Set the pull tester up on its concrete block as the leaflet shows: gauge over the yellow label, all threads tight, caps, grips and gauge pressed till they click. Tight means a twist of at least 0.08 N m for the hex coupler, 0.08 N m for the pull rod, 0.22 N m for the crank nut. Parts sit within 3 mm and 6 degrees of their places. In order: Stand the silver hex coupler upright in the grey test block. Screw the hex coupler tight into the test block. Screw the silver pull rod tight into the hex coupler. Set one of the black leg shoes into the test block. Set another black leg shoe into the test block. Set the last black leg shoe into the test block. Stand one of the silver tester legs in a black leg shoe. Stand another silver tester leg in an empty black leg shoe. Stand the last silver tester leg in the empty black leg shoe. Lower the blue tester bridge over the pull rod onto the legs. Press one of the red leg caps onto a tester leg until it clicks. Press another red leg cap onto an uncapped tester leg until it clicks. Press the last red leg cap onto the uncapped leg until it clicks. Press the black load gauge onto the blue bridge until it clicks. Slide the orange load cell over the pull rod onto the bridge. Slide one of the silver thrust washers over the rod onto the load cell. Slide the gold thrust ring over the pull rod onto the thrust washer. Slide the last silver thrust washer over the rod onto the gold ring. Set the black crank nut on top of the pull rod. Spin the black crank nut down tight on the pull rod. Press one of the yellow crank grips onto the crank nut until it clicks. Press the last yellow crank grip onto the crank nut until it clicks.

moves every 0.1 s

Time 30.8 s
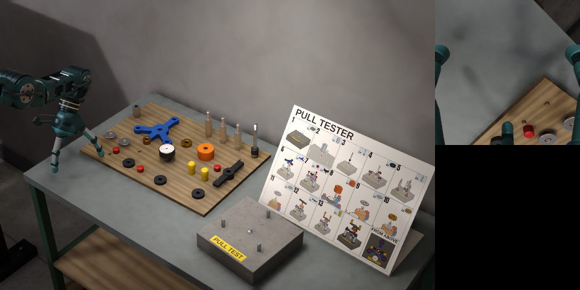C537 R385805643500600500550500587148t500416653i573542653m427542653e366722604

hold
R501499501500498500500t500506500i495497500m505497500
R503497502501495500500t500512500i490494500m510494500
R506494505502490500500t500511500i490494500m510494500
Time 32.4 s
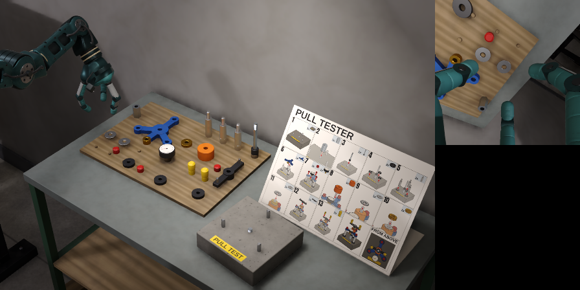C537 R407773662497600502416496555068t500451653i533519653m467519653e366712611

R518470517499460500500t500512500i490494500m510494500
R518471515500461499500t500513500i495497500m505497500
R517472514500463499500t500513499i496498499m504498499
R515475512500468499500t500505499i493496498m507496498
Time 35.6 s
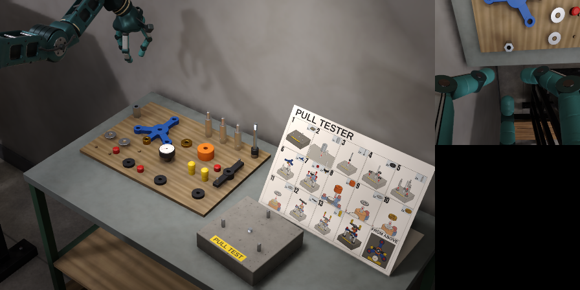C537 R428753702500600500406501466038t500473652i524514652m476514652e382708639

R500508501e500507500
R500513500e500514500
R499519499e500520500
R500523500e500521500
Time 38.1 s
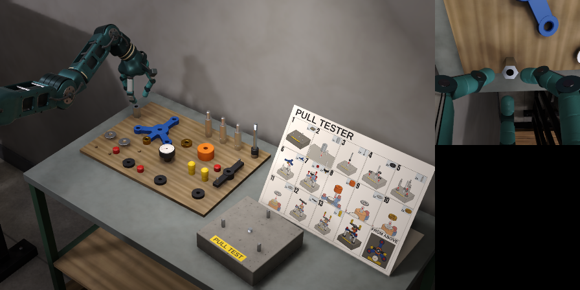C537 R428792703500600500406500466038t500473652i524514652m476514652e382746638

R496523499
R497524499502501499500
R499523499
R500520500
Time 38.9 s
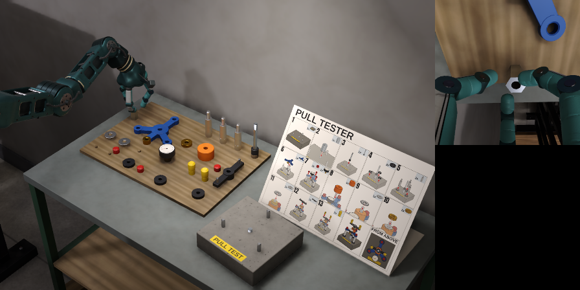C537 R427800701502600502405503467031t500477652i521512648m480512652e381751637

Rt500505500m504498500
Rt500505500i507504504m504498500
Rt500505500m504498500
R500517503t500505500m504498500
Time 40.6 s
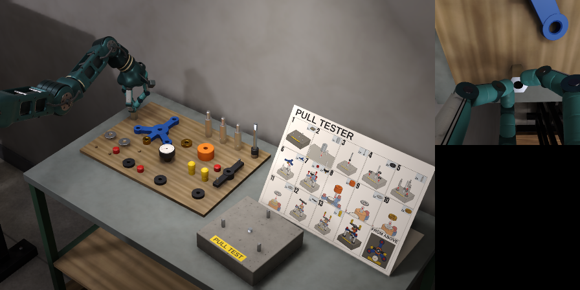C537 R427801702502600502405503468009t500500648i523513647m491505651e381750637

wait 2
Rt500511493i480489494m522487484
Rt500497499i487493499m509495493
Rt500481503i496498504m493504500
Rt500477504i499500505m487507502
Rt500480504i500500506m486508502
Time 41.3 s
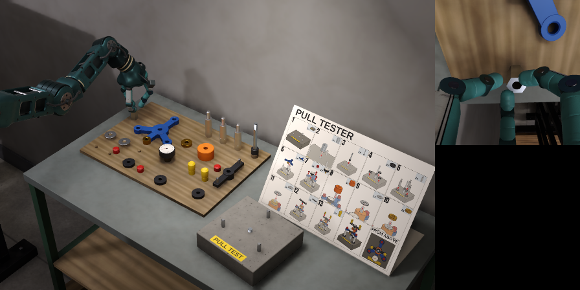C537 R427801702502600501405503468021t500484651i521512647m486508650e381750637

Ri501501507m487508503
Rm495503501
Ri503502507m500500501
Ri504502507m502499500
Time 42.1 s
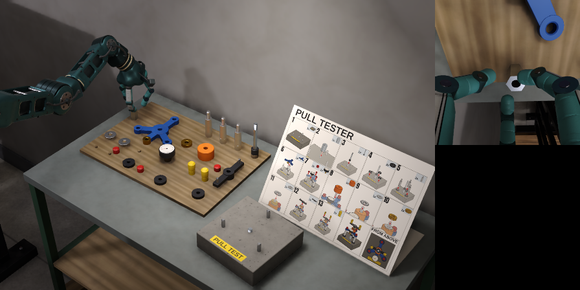C537 R427800701503600501405503467034t500474652i520512652m477513653e381750637

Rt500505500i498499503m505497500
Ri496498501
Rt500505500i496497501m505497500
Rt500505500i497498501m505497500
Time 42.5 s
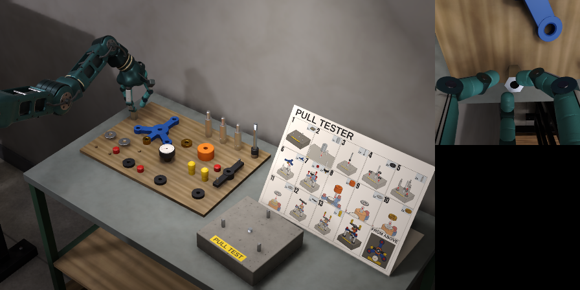C537 R427800701502600501405502467025t500480652i518510651m482510653e381750637

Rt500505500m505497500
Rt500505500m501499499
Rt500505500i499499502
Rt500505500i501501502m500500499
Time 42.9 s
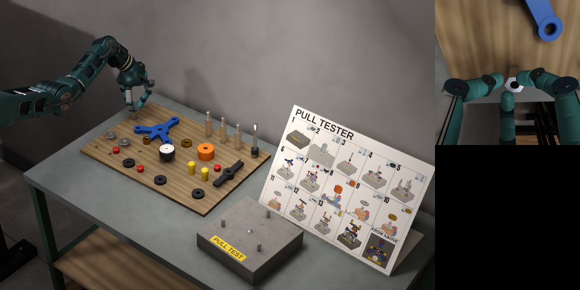C537 R427800701502600501405503467021t500486653i519511650m483510653e381750637

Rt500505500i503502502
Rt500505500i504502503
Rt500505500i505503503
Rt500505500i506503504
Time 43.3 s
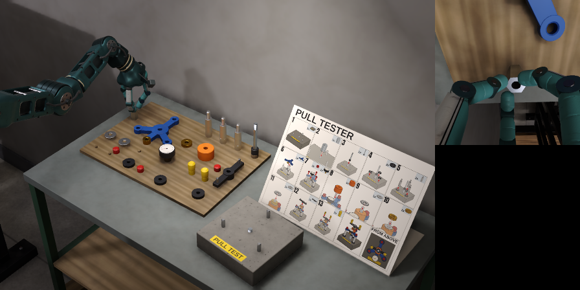C537 R427800701502600501405503467018t500492653i521512648m483510653e381750637

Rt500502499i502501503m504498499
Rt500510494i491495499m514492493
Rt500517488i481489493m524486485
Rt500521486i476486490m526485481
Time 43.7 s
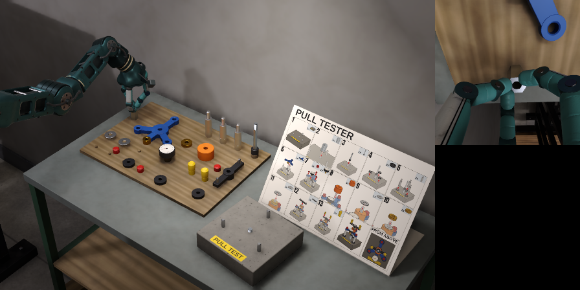C537 R427801702502600502405503467009t500500648i521512648m488507651e381750637

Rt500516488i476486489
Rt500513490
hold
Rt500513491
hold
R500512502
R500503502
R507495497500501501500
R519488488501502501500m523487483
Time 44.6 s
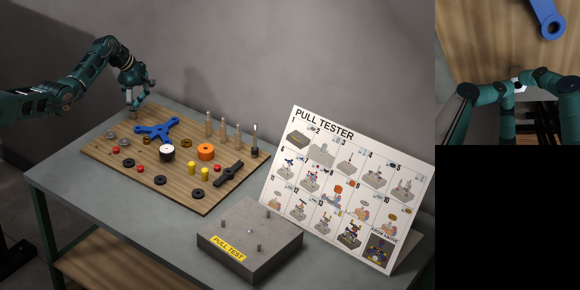C537 R428800702501600501405502468010t500503646i521512650m489506650e381751637

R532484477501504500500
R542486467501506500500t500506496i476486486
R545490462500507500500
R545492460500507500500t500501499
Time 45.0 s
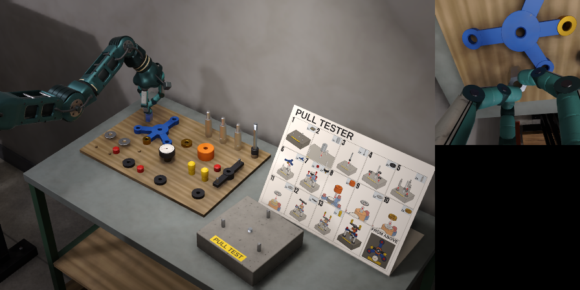C537 R444795689501600502403502476015t500511641i521512651m489506650e390752631

R543492459499507500500
R537493462499506500500
R521495478t500500501
Rt500496504i482490490m517490489
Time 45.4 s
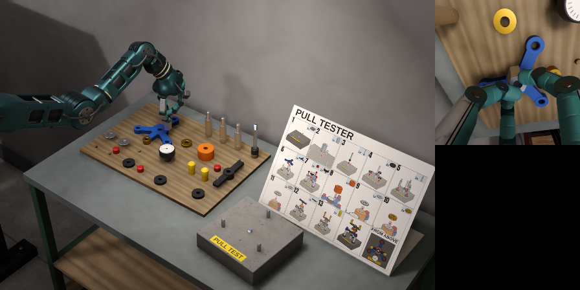C537 R459792675501600501401501483015t500511641i521512651m489506650e398752624

Rt500490507i490494496m509495495
R499500501t500485509i498499499m501499499
Rt500485509i501501500m499500500
hold
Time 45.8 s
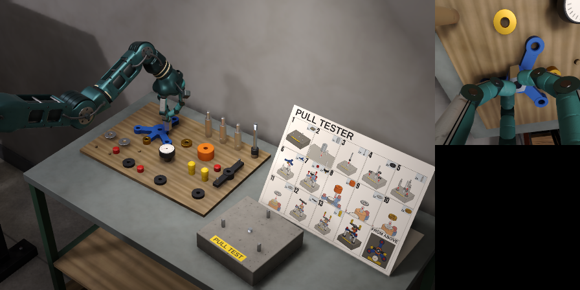C537 R459792675501600501401501483009t500499648i520511651m488507651e398752624

Rt500499502i497498500m505497499
Rt500511496i485491495m515491493
Rt500500502i501501502m499501502
Rt500498501i500500502m502499501
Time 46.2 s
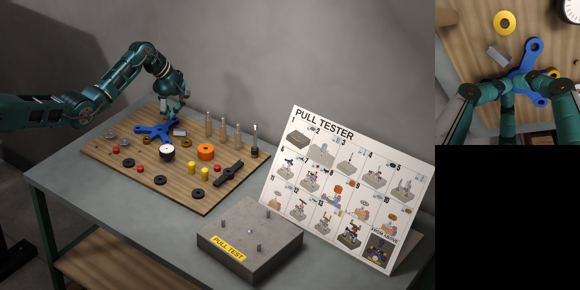C537 R459792675501600501401501483002t500498651i513507649m490506651e398752624

R501501500t500488501i499500503m498501501
R505502499500503496500t500484500i500500501m494503500
R509503499500507492500t500481500i505503500m489506500
R510505500500509490500t500482500i511507500m486508500
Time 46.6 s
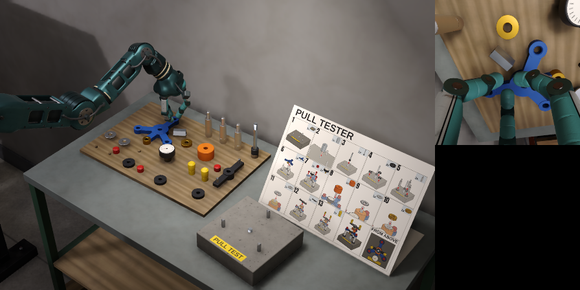C537 R461792675507600501401507488020t500482652i516509652m485509652e397753625

R511506499500509489500m489506500
R512506499500509489500
R512505499500509489500
R512504499500508489500t500499500
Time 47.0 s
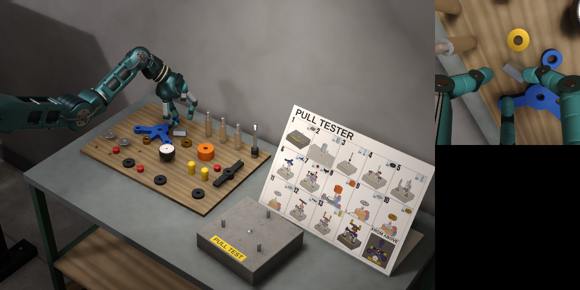C537 R465794675520598499402520499042t500470652i525515652m475515652e395755625

R511504499500507490500
R507503499500505494500
hold
R500500500
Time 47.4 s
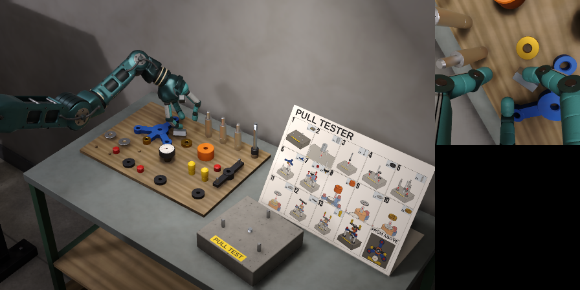C537 R470796674531595497405531508044t500470652i526515652m474515652e394755626

hold
hold
R500508500500499500500
R500515500500498500500
R500517500
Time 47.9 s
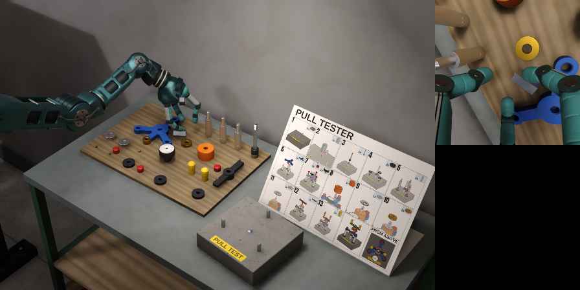C537 R469799674531595498405531506044t500470652i526515652m474515652e394756626

R500515500
R500513500
R500513500
R500513500
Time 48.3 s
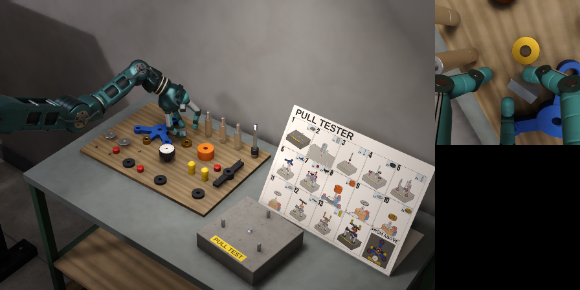C537 R470804674531595498405531506044t500470652i526515652m474515652e393756625

R500512500
hold
R500502500
hold
Rt500505500i496498500m504498500
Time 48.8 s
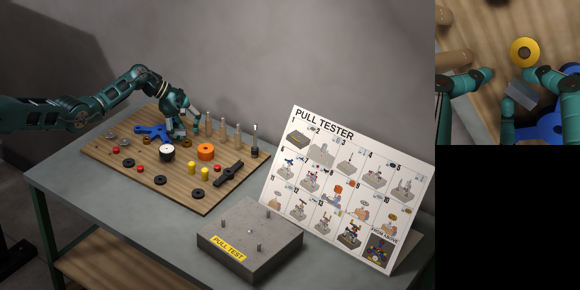C537 R470808674531595498405531506043t500470652i526515652m474515652e393756625

hold
Rt500505500
Rt500505500i496498500m503498500
Rt500505500m503498500
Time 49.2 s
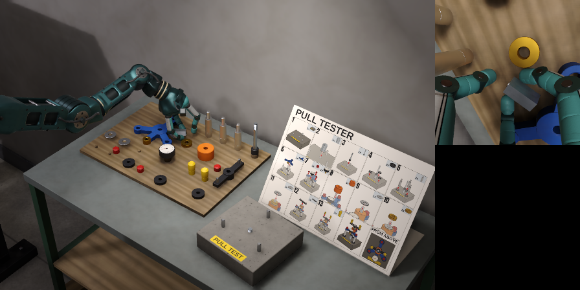C537 R469808674531595498405531506033t500476652i522513652m478513652e393756625

Ri496498500m503498500
Rt500501499i498499499m501499499
Rt500503498i494497497m505497497
Rt500505497i491495496m509495496
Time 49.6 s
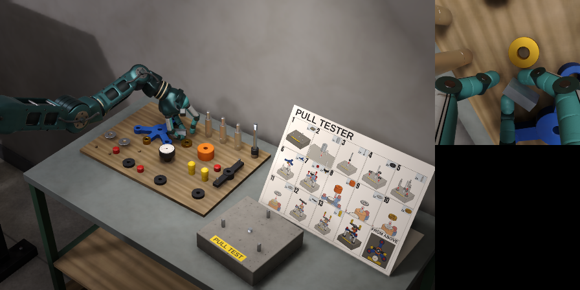C537 R469808674531595498405531506028t500480651i520512652m480512651e393757625

hold
Rt500503499
hold
hold
R499494500
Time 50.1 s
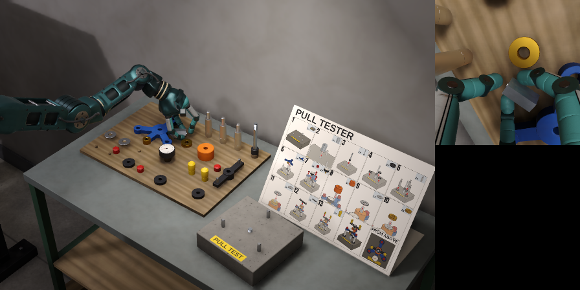C537 R469808674531595498405531506024t500484649i519511651m481511651e393757625

R497488501501500501500
R496484501501500504500
R495484500501500507500
R494485500501500512500
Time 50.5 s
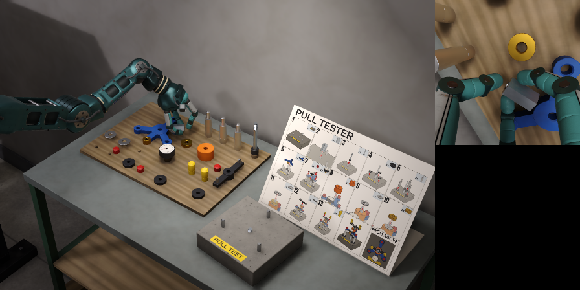C537 R468803674526597499404526507024t500484649i519511651m481511651e394756625

R493487500501500516500
R493490501501500517500
R494493501501500516500
R496496500501500510500
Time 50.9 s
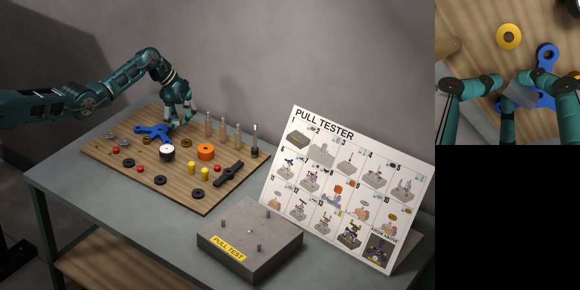C537 R464799675503600500400503507024t500484649i519511651m481511651e400745627

hold
hold
R500499500
R500499500
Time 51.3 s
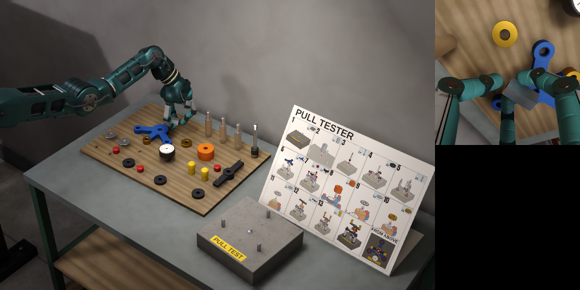C537 R464798675500600501400500507024t500484649i519511651m481511651e401743627

R500496500
R500491500
R500482500500499500500
R499476500499499500500
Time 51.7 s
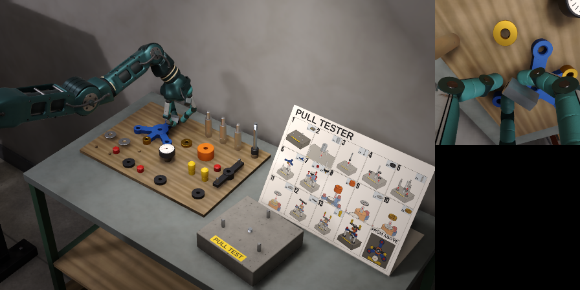C537 R464796675500600501400500507024t500484649i519511651m481511651e401743627

R493477499497502497500
R484484499494505493500
R471503497488506486500
R462519495483506480500
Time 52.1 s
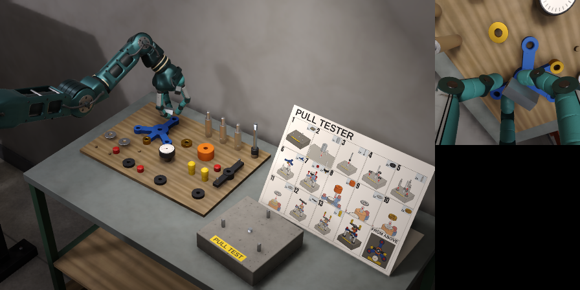C537 R460788674507600495401508510024t500484649i519511651m481511651e395748630

R457525492482505476500
R458520491483503474500
R458513490485501473500
R458508489487500472500
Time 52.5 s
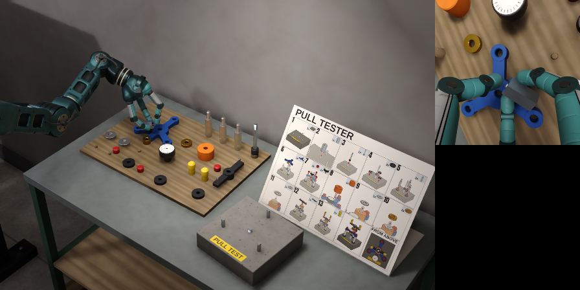C537 R444797670540587471411544510024t500484649i519511651m481511651e374766629

R459502490490498472500
R459498491492496471500
R458493491494494470500
R457490491495492470500
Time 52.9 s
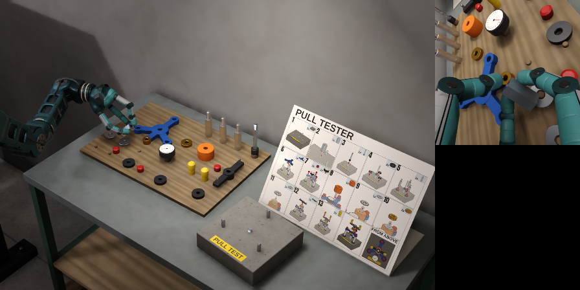C537 R427796666572559464437577499024t500484649i519511651m481511651e358779621

R456487492498491471500
R456486492501489472500
R456485492504488473500
R459488491507489475500
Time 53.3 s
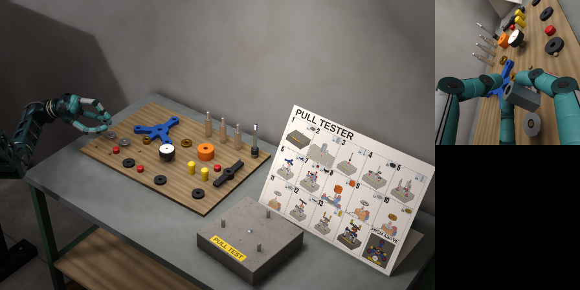C537 R409790663594523476474596492021t500484649i518510651m482510651e347788608

R473501493508492483500t500502500i495497499m505497499
R488515495507496491500
R498521498t500495502i505503503m495503503
R501519501t500493503i507504504m493504504
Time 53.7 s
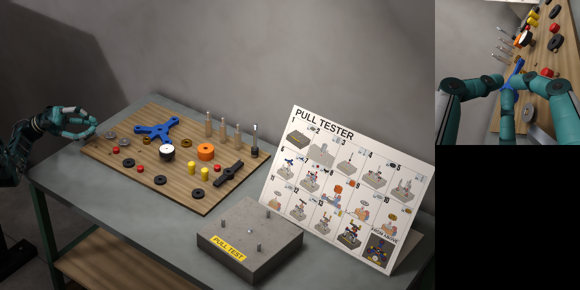C537 R399792660599504488496600501011t500485650i512507649m488507649e345790604

R501513501499501501500
R501508500
hold
hold
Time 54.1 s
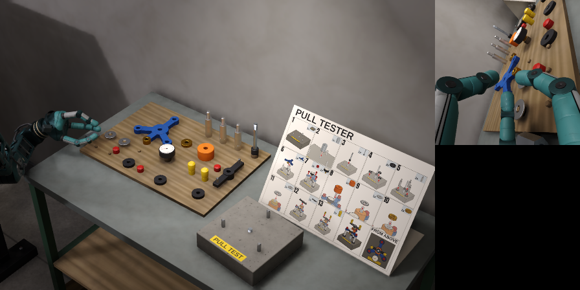C537 R399796661599504487496600500025t500479652i518510653m482510653e345789606

R500500500500500501500
hold
hold
R501500499500502502500t500498500i502501500m498501500
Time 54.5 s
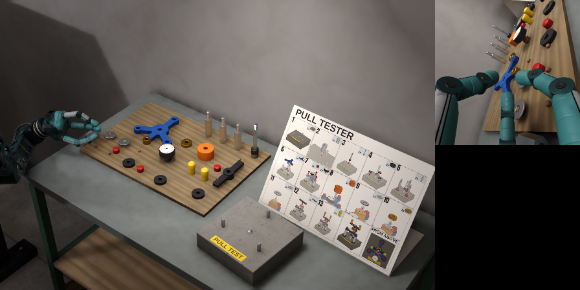C537 R399796661599505487495600500025t500479653i518510653m482510653e345789606

R503499498501504504500t500492500i507504500m493504500
R506498497502507508500t500487500i512507500m488507500
R508498496503509512500t500486500i513507500m487507500
R509498495503511517500t500491500
